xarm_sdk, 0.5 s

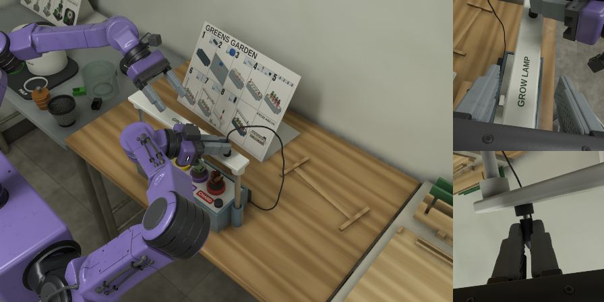R 534 -178 299, 84 -41 -35, 44 90 1, 12. L 528 7 336, 6 -80 -60, -100 -7 -1, 64. Base. Camera -16 -757 1133, 47 49 -73, 72 -70 0
right.set_servo_cartesian([534.4, -177.6, 299.1, 178.2, 69.8, 152.1])
right.set_gripper_position(111)
left.set_servo_cartesian([527.8, 7.3, 336.4, -178.7, -52.9, -87.1])
left.set_gripper_position(576)
base.move(0.0, 0.0, 0.0)

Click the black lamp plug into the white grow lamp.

right.set_servo_cartesian([535.3, -178.7, 289.0, 179.3, 68.4, 152.7])
right.set_gripper_position(2)
left.set_servo_cartesian([529.0, 6.9, 335.8, -178.8, -52.9, -87.0])
